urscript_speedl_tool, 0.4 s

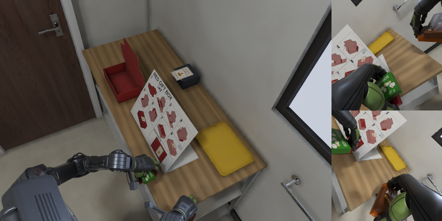R 87 1078 327, 2 100 3, 54 -3 84, 81, tips 16 -2 125, 21 95 127, 4 93 125, -12 94 122, -28 93 108. L -57 1080 477, -1 100 0, -89 -1 -47, 80, tips 15 0 125, 21 -95 126, 3 -96 125, -12 -96 122, -28 -93 108. Base. Camera 1188, 2 79 61, 100 -3 0

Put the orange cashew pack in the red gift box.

speedl(in_tool([0.001, 0.000, -0.001, 0.00, 0.00, 0.00]), a=5) # right
rq_move(80) # right
set_thumb([0.000, 0.000, 0.000]) # right
set_index([0.000, 0.000, 0.000]) # right
set_middle([0.000, 0.000, 0.000]) # right
set_ring([0.000, 0.000, 0.000]) # right
set_little([0.000, 0.000, 0.000]) # right
speedl(in_tool([-0.001, 0.001, 0.000, 0.00, 0.00, 0.00]), a=5) # left
rq_move(80) # left
set_thumb([0.003, 0.000, 0.000]) # left
set_index([0.000, 0.000, 0.000]) # left
set_middle([0.000, 0.000, 0.000]) # left
set_ring([-0.001, -0.003, -0.001]) # left
set_little([0.000, 0.000, 0.000]) # left
set_base([0.046, 0.261, -0.082])
